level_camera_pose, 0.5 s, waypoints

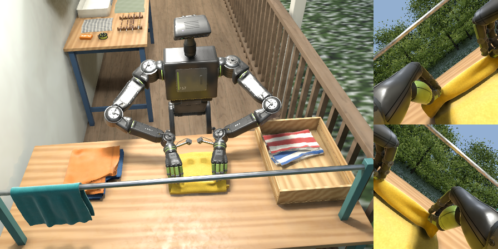R -68 1253 1020, 15 74 -65, 17 -67 -72, 0, tips 18 34 125, 24 49 125, 4 48 126, -12 47 122, -28 49 110. L 95 1253 1031, -9 75 -66, 9 66 74, 0, tips 14 -39 124, 18 -47 124, 3 -52 127, -13 -47 122, -28 -49 110. Base. Camera 2119, -2 66 75, 100 3 0
R483813505515574435517433428000t500500500i500500500m500500500r500500500l500500500 L524813508491575434509566574000t500500500i500500500m500500500r500500500l500500500 B500500500

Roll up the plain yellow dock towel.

R483816510515572432517431430000t500523491i495487494m500493497r500501500 L524816513492572431509569572000t504480492i501512495m502509495r500499500
